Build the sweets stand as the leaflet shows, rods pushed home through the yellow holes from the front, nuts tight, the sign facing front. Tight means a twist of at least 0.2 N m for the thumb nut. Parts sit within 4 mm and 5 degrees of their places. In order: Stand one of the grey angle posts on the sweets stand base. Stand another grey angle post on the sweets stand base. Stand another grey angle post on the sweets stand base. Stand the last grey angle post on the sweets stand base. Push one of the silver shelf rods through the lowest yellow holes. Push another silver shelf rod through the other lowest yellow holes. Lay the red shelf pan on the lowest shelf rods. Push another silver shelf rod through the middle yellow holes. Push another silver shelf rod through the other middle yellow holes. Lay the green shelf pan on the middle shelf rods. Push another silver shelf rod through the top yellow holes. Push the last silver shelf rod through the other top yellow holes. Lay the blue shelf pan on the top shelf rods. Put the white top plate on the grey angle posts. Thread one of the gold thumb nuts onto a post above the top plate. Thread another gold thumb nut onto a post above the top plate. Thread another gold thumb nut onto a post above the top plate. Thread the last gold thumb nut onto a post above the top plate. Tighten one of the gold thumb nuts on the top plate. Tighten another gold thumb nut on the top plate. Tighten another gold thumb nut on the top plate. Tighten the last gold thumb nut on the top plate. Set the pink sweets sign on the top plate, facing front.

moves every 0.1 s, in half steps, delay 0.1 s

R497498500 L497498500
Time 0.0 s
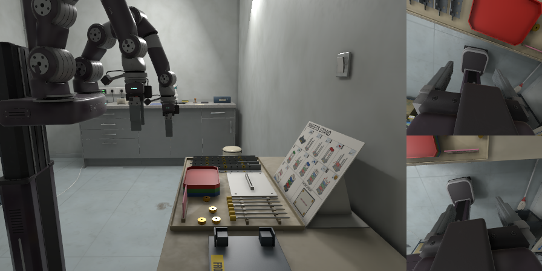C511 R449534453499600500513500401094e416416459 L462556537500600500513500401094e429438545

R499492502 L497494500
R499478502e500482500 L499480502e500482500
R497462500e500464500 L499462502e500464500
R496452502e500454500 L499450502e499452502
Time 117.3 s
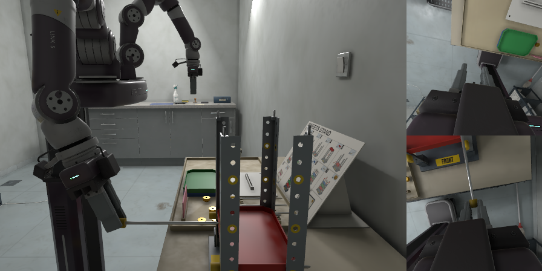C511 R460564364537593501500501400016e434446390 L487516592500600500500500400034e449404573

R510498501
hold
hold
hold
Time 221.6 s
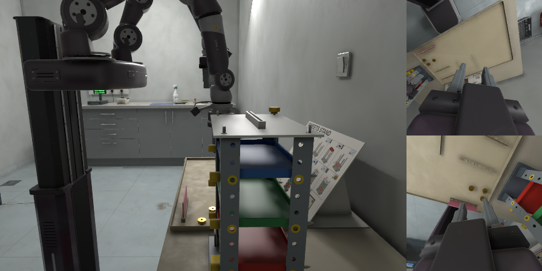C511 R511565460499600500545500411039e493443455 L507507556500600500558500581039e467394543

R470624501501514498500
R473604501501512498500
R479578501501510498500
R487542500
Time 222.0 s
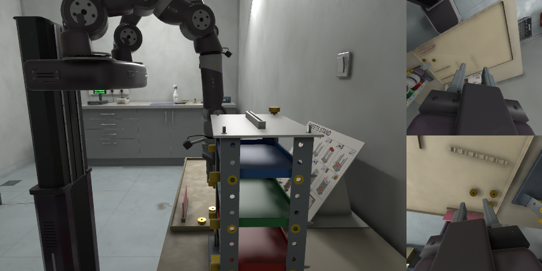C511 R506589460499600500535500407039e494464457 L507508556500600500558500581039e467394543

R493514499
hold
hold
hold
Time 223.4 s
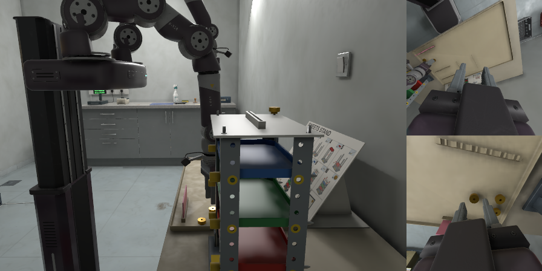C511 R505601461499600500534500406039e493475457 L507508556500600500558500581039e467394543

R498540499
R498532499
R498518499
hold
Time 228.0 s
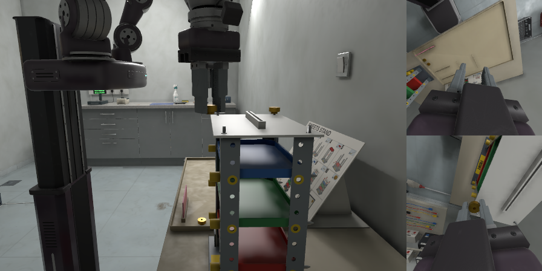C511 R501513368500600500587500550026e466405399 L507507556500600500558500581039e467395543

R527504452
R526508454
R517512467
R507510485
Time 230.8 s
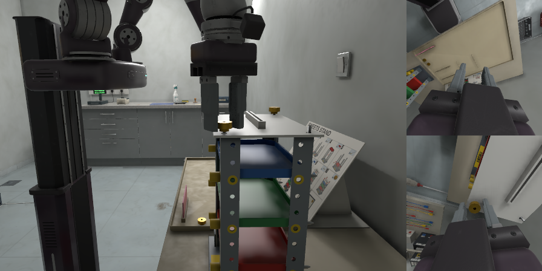C511 R507516359500600500587500550040e469410394 L507507556500600500558500581039e467394543

R497460581500526500500
R498476615500538500500
R497490635501546498500
R496498642503548500500
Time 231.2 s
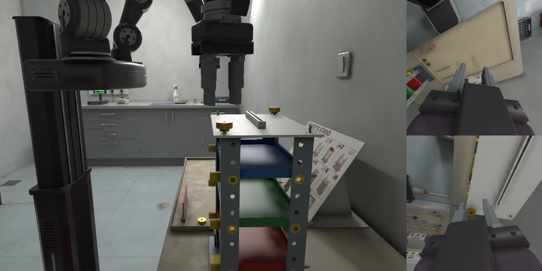C511 R507510377500600499595500530040e467401407 L507507556500600500558500581039e467395543

R496500642503548500500
R496500642503548500500
R496500642503548500500
R497500641504548501500
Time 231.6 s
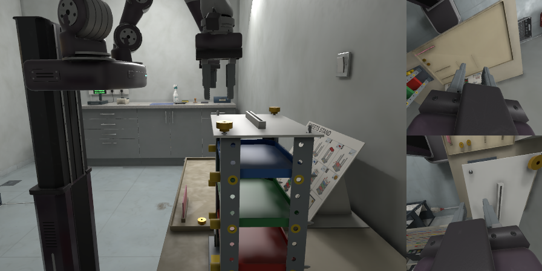C511 R507510406500600499600499496040e466397423 L507507556500600500558500581039e467395543

R496500642504550501500
R497506641503554500500
R496522632503560500500
R496564596504574501500
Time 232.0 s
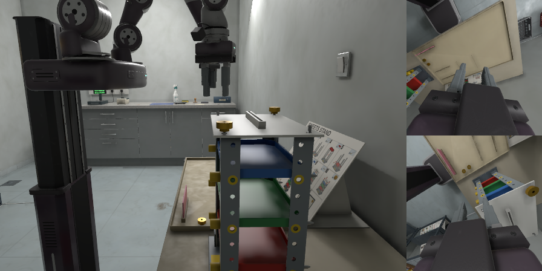C511 R507511435500600498591499459040e467397437 L507507556500600500558500581039e467395543

R498606553506586499500
R497632519504588498500
R499638502504582498500
R498640496501570498500
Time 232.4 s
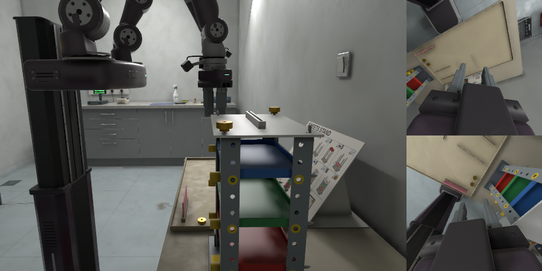C511 R507533446499600499552500415040e482414443 L507508556500600500558500581039e467395543

R497640495501558498500
R495640496501544498500
R495638496501534498500e550628500
R495638496501526498500
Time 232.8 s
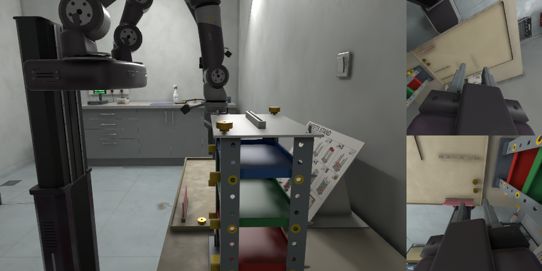C511 R507563445498600500516500401040e494440444 L507507556500600500558500581039e467394543

R498634496500520497500
R498612496501516496500
R498584496500512497500
R497546497
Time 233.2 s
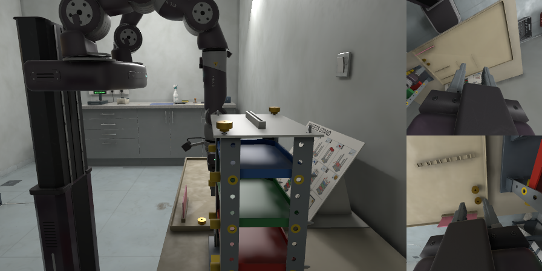C511 R507588444499600500502500400040e497463443 L507508556500600500558500581039e467395543

hold
hold
hold
hold
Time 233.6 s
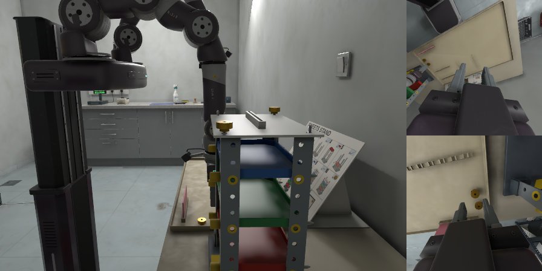C511 R506592444499600500500500400040e497465443 L507508556500600500558500581039e467395543

hold
hold
R500500497
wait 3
R498528496
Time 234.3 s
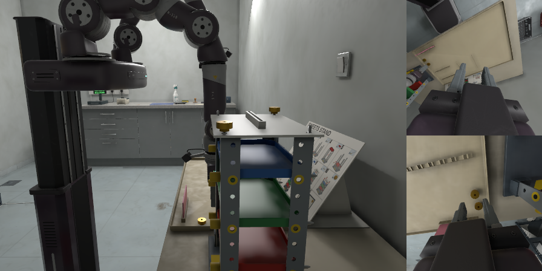C511 R507592444499600500500500400040e497466443 L507508556500600500558500581039e467395543

R499556494
R498562496
R500550497
R500540497
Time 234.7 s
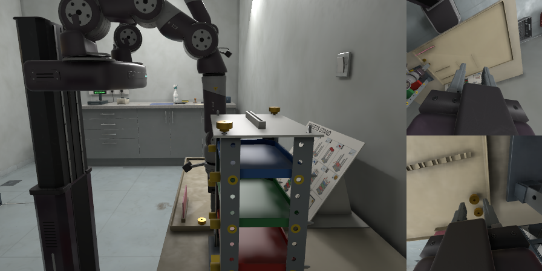C511 R507603443499600500500500400040e496477442 L507507556500600500558500581039e467395543

R498532499
R498516499
R498504499
hold
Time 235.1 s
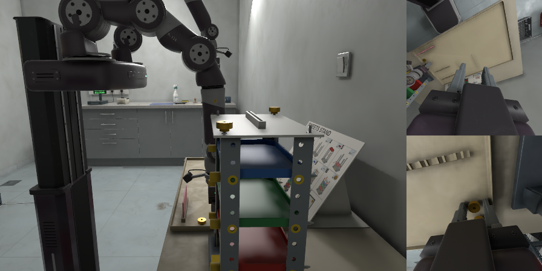C511 R507608443499600500500500400040e495482442 L507507556500600500558500581039e467395543

R497498500501500498460
hold
hold
hold
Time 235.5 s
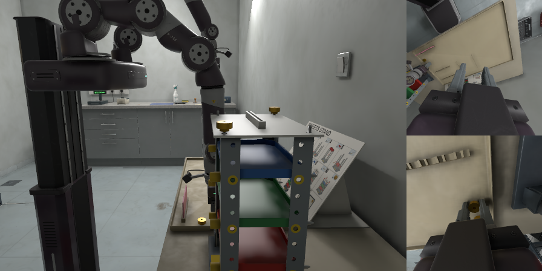C511 R507608443500600500500500400026e495482442 L507508556500600500558500581039e467395543

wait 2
R498470499
R498438499
R500404500
R497380500499496502500
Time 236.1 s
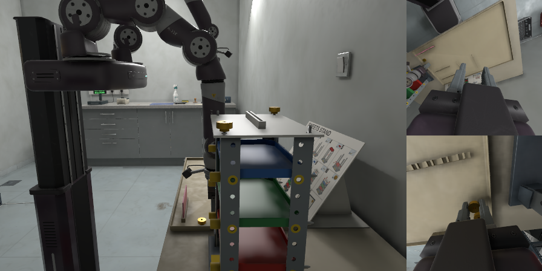C511 R507600443500600500500500400026e496470442 L507508556500600500558500581039e467395543

R494362501500490503500
R493358502500484503500
R492358504500476503500
R489358504500470503500
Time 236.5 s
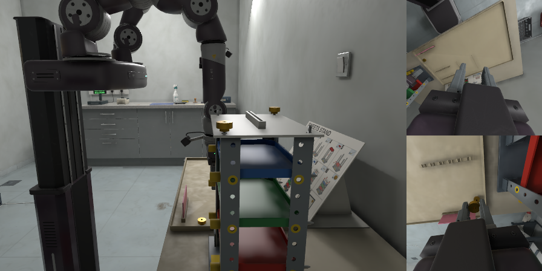C511 R507572444500600500509500400026e495441443 L507508556500600500558500581039e467395543

R489356504499462502500
R489356504499454502500
R492356504500440503500
R492358504500426503500
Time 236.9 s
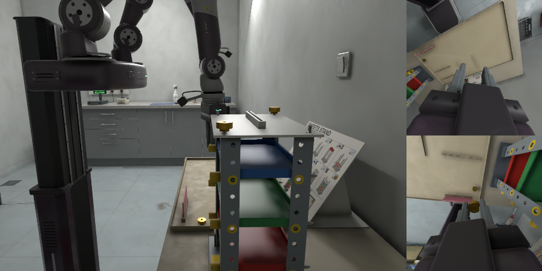C511 R505542445500600500538500408026e482414442 L507508556500600500558500581039e467395543

R490366497499408502500
R487382487499396502500
R488420464499388502500
R491460443499386502500
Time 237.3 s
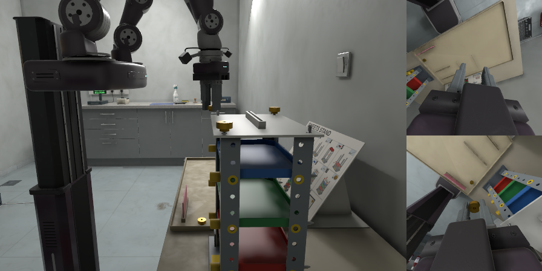C511 R504516443500600500588500452026e467397439 L507508556500600500558500581039e467395543

R489488429497388500500
R491498427498392499500
R490502437498410499500
R490500453497434500500
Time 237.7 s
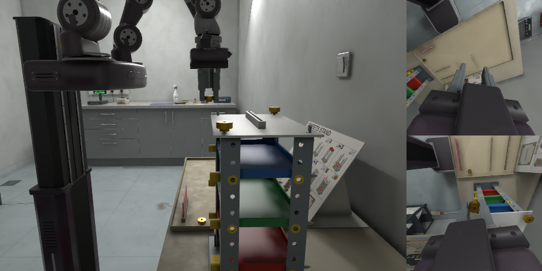C511 R502513430500600501596500529026e466396431 L507508556500600500558500581039e467395543

R492500475497464500500
R495498491498486499500
hold
hold
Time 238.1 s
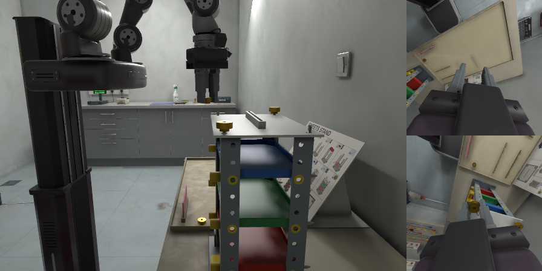C511 R501514425500600500587500550026e465396430 L507507556500600500558500581039e467395543

hold
R515500473
R529502449
R531506447
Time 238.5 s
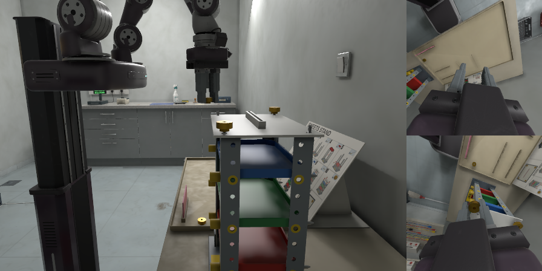C511 R503514422500600500587500550026e467398427 L507507556500600500558500581039e467395543

R524510462
R511510481
R499508494
R496506502
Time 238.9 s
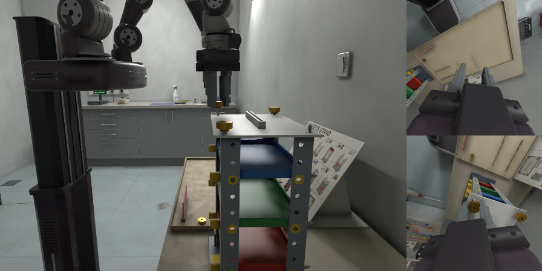C511 R508516415500600500587500550026e470400424 L507507556500600500558500581039e467395543

R496506502
R497508500
R498510499
hold
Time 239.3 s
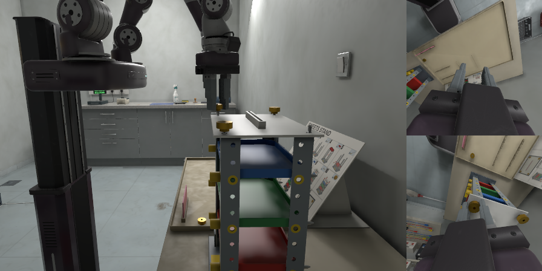C511 R507518415500600500587500550026e472401424 L507507556500600500558500581039e467395543

hold
hold
hold
hold
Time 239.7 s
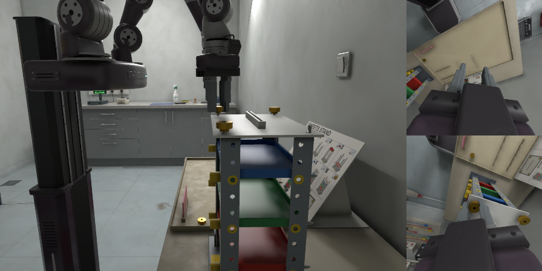C511 R507518415500600500587500550026e472401424 L507507556500600500558500581039e467395543

hold
R497498500
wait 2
R497502500
R497508500500500500514
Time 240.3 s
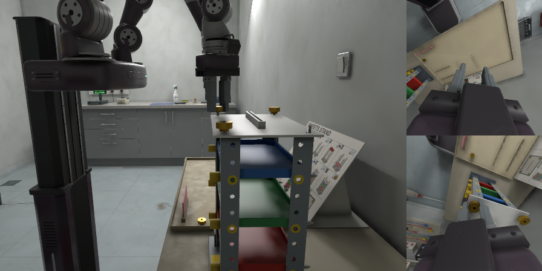C511 R507518415500600500587500550026e472401424 L507507556500600500558500581039e467395543

hold
hold
hold
R497496500
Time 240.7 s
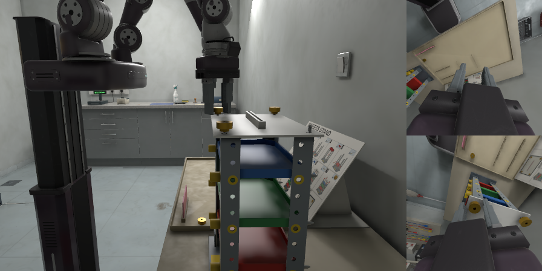C511 R507520415500600500587500550040e472402424 L507507556500600500558500581039e467395543

R497476500
R496456505500502500500
R491450529500512500500
R486458561500524500500
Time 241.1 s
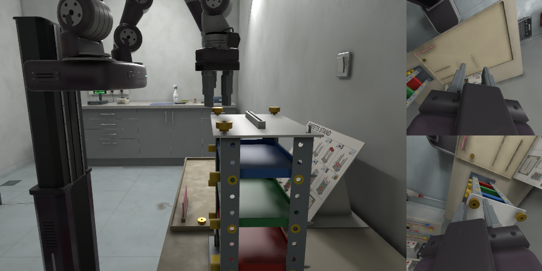C511 R507513417500600500588500547040e468398426 L507507556500600500558500581039e467395543

R480476593500538500500
R476496613502548501500
R473530610502554501500
R474564590503554500500
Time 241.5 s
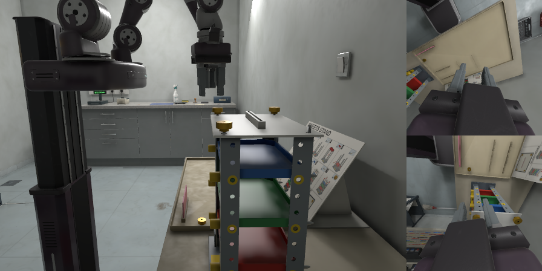C511 R503512438500600499599500517040e465396437 L507507556500600500558500581039e467395543

R482598550503548500500
R486618514503540500500
R487628497503534500500
R488628493503528500500
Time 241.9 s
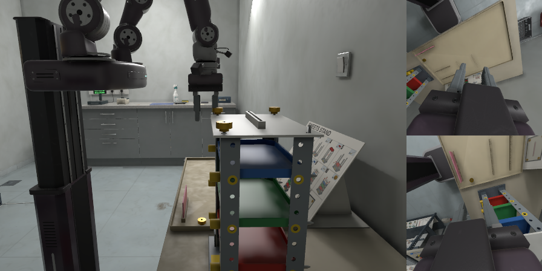C511 R500535445499600499599501486040e479411442 L507508556500600500558500581039e467395543

R487628494501524498500
R487628494500520497500e561614504
R487628494500514497500e560620506
R488628493500510497500e548624501 Le503502503
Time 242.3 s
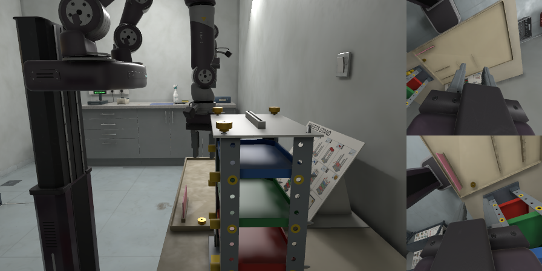C511 R498562444499600500596501472040e492435443 L507507556500600500558500581039e467395543

R489626491501508498500
R488620493501508498500
R489600494501506498500
R491576495500504497500
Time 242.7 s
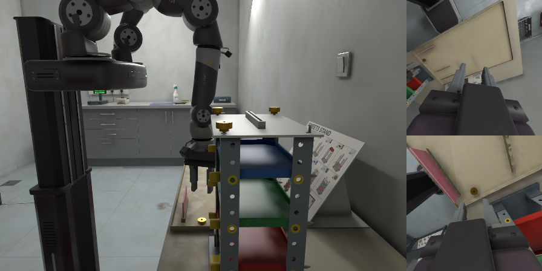C511 R496587443499600500594501467040e497459443 L507507556500600500558500581039e467394543

R493542496
hold
R497500500500502500500
hold
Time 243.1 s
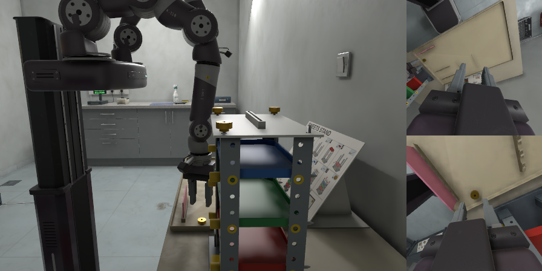C511 R496592442499600500594501466040e497465443 L507507556500600500558500581039e467394543

R498500499500500500500
hold
R498498499
R498502499
R498526499
R500552500
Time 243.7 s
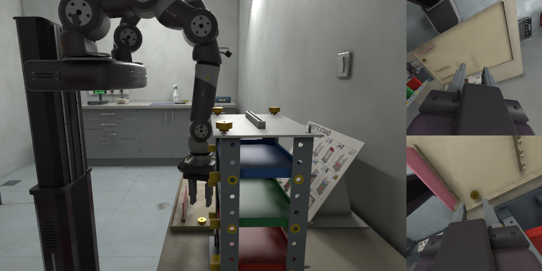C511 R496593442499600500594501466040e496467443 L507507556500600500558500581039e467395543

R500558500
R501550498
R498540499
R498532499
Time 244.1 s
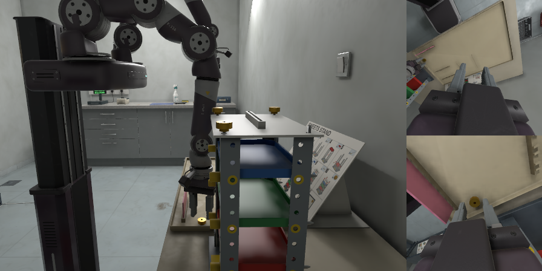C511 R496605442499600500594501466040e495479442 L507508556500600500558500581039e467395543

R497516500
R498504499
hold
R498498499500500500460
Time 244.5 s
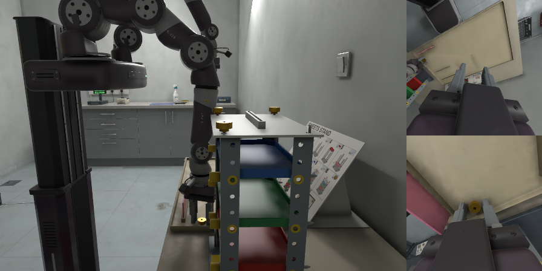C511 R496608442499600500594501466040e494481442 L507507556500600500558500581039e467395543

hold
hold
hold
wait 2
R498472499
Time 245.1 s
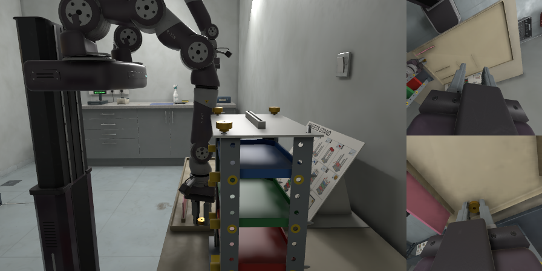C511 R496608442499600500594501466026e494481442 L507508556500600500558500581039e467395543

R497442500
R496410502
R498388506500498500500
R498374514500494500500
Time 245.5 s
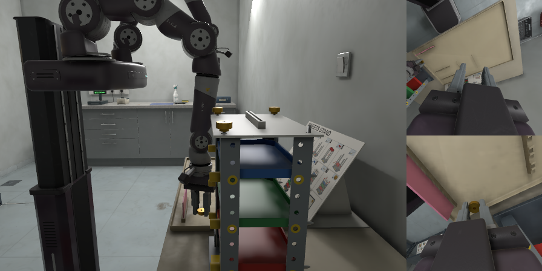C511 R496594443500600500594500466026e496464443 L507508556500600500558500581039e467395543

R496370523500492503500
R497368531500490503500
R496368536500488503500
R496370536500486503500e464374527 Le498500499
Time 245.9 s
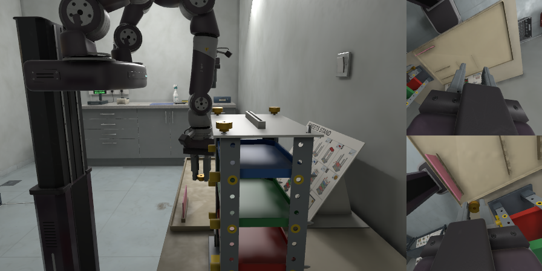C511 R496567448500600500596500472026e492436449 L507508556500600500558500581039e467395543

R500370534499482502500
R514370530500466500500
R529374522500446500500
R550392508500420503500
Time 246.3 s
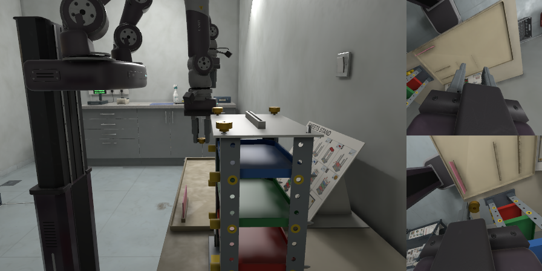C511 R498540455501600500600499491026e481412451 L507508556500600500558500581039e467395543

R571410496499402502500
R581422490499394502500
R582428485500392500500
R578432487498396499500
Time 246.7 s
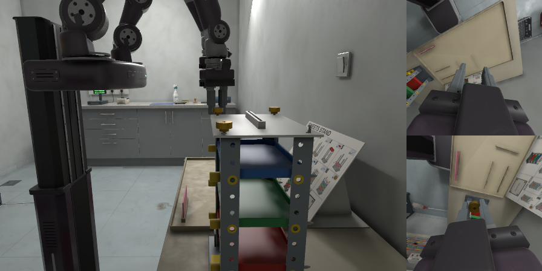C511 R514521454499600500581501558026e478404446 L507508556500600500558500581039e467395543

R570438488500404497500
R556450489500422497500
R540462492500444500500
R519480495500470500500
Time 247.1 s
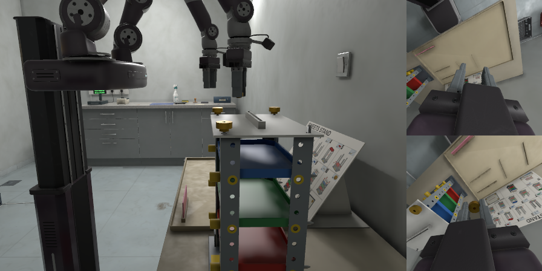C511 R527510452500600500531500595026e479403444 L507508556500600500558500581039e467395543

R505492497
R498498499
hold
hold
B500495500
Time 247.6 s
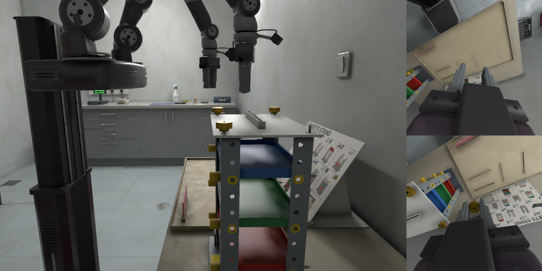C511 R529509452500600500523500597026e479403444 L507508556500600500558500581039e467395543

B500485500
B501474500
B501464500
B501455501
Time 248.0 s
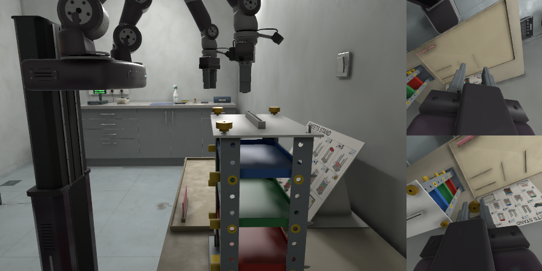C511 R529508446500600499523501597026e479403434 L507508550500600500558500581039e467394533

B501446501
B501440500
B501435500
B501432501
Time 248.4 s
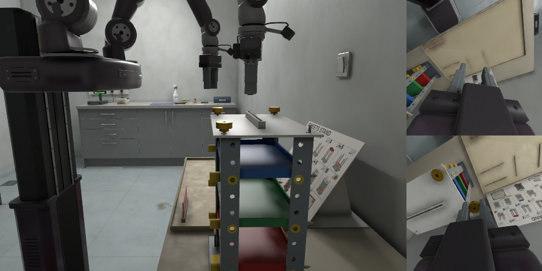C511 R530509421500600500523500597026e479403410 L507507525500600500558500581039e467395509

B501430501
B501431500
B501433500
B501437501
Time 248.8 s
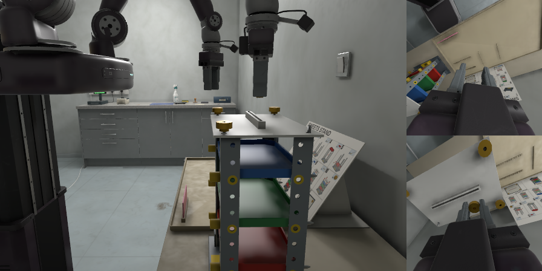C511 R530509392500600500523500597026e480403381 L507507496500600500558500581039e467395480

B501442501
B501449500
B501458500
B500468500
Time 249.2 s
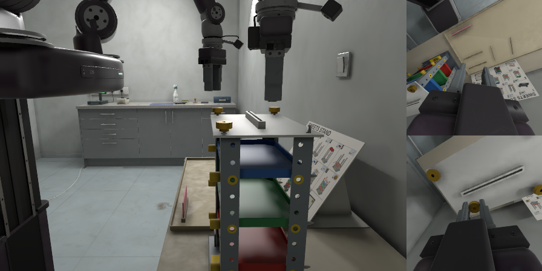C511 R530509368500600500523500597026e480403359 L507507472500600500558500582039e467395458

B500478500
B500489500
hold
hold
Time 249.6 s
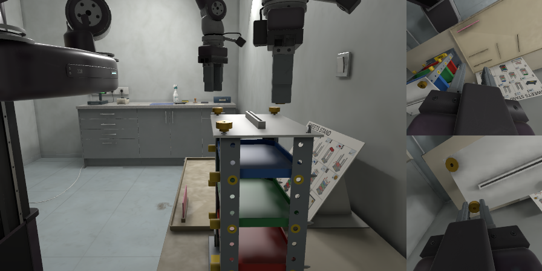C511 R530509360500600500523500597026e480403353 L507507464500600500558500581039e467395452

hold
hold
hold
L497498466
